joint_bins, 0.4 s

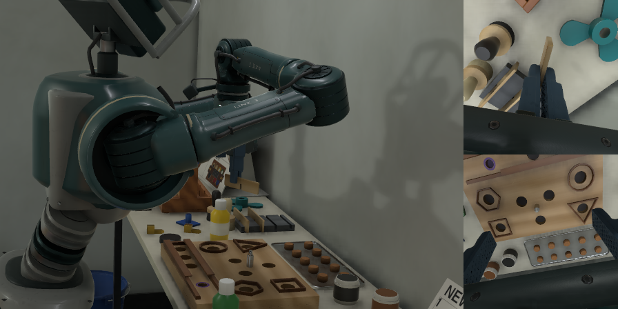R joints 108 6 -79 108 -69 96 -75, 284 50 258, 0 0 -100, 0 100 0, 110. L joints 42 67 -28 88 72 -105 -52, 439 483 104, 0 0 -100, 87 49 0, 4. Torso joints 353. Base. Camera -148 -1344 574, 29 93 -21, 96 -29 5

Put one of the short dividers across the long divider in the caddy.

128 128 128 128 128 128 128 255 70 189 150 128 174 168 184 0 128 128 128 128
